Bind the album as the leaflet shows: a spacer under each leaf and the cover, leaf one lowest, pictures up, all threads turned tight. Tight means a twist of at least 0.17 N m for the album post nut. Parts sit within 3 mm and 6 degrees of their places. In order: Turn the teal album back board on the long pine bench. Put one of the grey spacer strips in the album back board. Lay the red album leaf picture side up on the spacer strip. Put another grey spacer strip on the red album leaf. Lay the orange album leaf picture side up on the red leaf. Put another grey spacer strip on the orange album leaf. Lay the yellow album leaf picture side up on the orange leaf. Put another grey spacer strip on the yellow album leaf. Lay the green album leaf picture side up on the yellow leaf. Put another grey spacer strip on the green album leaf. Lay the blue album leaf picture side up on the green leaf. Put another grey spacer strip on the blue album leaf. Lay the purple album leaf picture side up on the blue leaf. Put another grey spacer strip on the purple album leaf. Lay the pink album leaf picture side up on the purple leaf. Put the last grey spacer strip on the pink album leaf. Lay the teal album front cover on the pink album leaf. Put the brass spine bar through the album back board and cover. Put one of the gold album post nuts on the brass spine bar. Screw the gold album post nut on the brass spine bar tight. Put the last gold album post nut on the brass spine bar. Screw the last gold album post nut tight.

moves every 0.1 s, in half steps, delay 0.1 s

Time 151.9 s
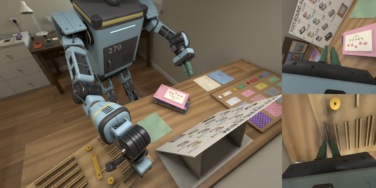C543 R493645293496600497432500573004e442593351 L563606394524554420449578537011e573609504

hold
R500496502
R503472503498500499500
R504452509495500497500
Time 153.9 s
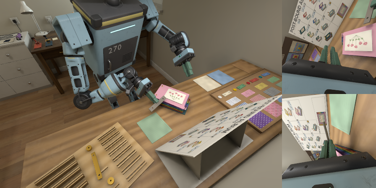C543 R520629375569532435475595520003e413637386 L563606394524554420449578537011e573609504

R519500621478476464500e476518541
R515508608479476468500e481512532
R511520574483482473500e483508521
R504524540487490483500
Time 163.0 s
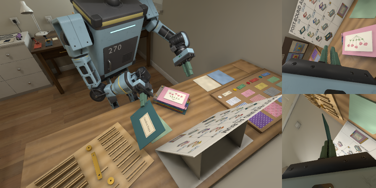C543 R503618357507511401556582513002e428642406 L563606394524554419449578537011e573609504

R554520614484458533500e484508517
R556522614479458532500e491504515
R558526613477458531500e497502511
R559530609473460532500e501500506
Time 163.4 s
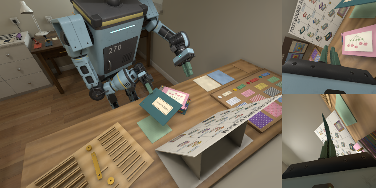C543 R515622382536504407529595515002e425643409 L563606394524554420449578537011e573609504

R560536604471460532500e507500502
R548540581476466529500e503500495
R529542548485474522500
R516532521491484515500
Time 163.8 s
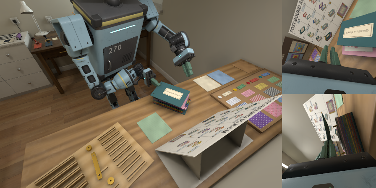C543 R526630402560499420504600502002e426643409 L563606394524554420449578537011e573609504

R505516505
hold
hold
hold
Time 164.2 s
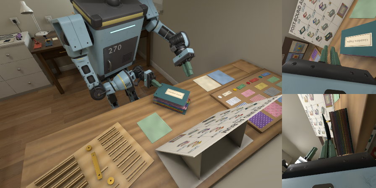C543 R527633404564500423500600500002e425643409 L563606394524554420449578537011e573609504

R500500500
R500500502
R501502504
hold
R500504500
R500506500
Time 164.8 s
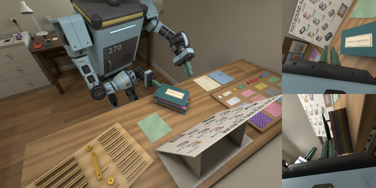C543 R528633404564500423500600500002e425643409 L563606394524554420449578537011e573609504

R500506500
hold
hold
R500498500
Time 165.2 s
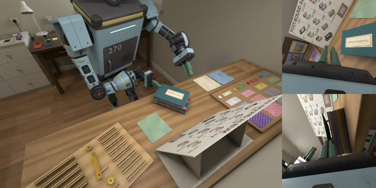C543 R528634404564500423500600500002e425643409 L563606394524554420449578537011e573609504

R500496500500500500510
R500496500500500500506
hold
hold
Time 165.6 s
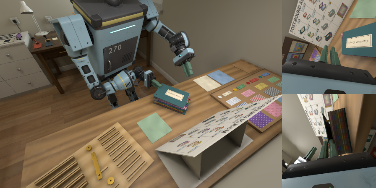C543 R528634404564500423500600500007e425643409 L563606394524554420449578537011e573609504

R496500501
R473500515
R449494527
R448466530
R458434523e485502508
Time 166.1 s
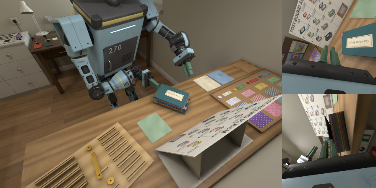C543 R520632408564500423499600500007e419644411 L563606394524554420449578537011e573609504

R479410514e510498506
R495404503
R500440500
R500482500
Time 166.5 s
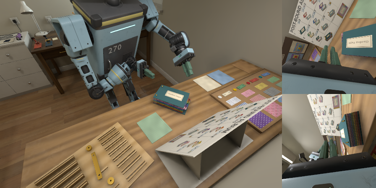C543 R516614411564500423500600500007e422644413 L563606394524554419449578537011e573609504

R500498500
hold
L500502498502498500490
L497516486511490503500
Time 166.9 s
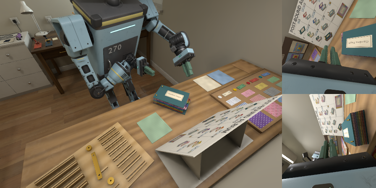C543 R516613410563500423500600500007e423644413 L563606394524554420449577537010e573609503

L494528475522480507500
L487528466538470511500
L480522464548468519500e493456368
L480516470548480533500e508430395
